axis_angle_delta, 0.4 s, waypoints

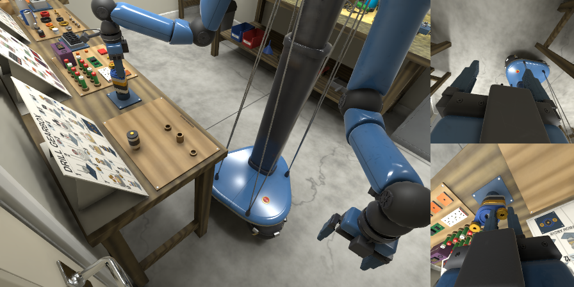R 391 -513 955, 0 0 -100, 52 86 0, 24. L 476 404 924, 0 0 -100, 0 -100 0, 94. Base. Camera 832 242 1484, -56 -36 -75, -61 79 7

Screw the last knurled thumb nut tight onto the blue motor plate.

right position: 0.0 0.0 -0.2; rotation: 0.02 0.02 1.00 1.1; gripper: 3.9
left position: 0.0 0.0 0.0
